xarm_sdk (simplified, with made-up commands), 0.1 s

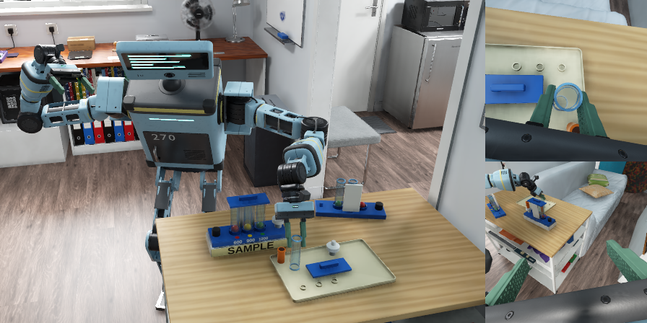R 306 -296 422, 58 69 -42, 81 -53 25, 110. L 682 475 105, 61 10 -79, 16 -99 0, 31. Base. Camera 1865 409 975, -89 -7 -46, -9 100 1
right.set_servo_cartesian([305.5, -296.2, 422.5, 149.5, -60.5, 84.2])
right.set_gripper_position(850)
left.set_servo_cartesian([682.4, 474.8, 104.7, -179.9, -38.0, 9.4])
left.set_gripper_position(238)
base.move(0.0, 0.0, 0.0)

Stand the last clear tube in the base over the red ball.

right.set_servo_cartesian([305.3, -296.4, 422.6, 149.5, -60.5, 84.2])
left.set_servo_cartesian([682.2, 475.4, 142.5, -179.9, -38.0, 9.4])
left.set_gripper_position(198)
